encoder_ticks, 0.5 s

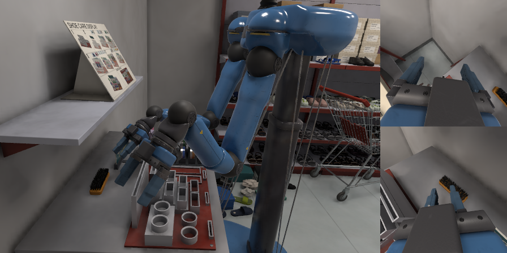R joints -33 18 92 16 -56 -29, 586 170 955, 55 63 -56, 81 -57 15, 32. L joints 43 15 126 0 -98 0, 454 565 1057, 50 46 -73, 68 -73 0, 94. Torso joints 677. Base. Camera 337 1088 1421, -3 -94 -35, -100 1 5
1678,2249,3098,2235,1409,1715,32,2539,2217,3477,2052,938,2047,94,677,0,0,2048

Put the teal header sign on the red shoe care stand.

1849,2420,2826,2497,1151,1305,32,2539,2216,3478,2052,938,2046,94,677,0,0,2048
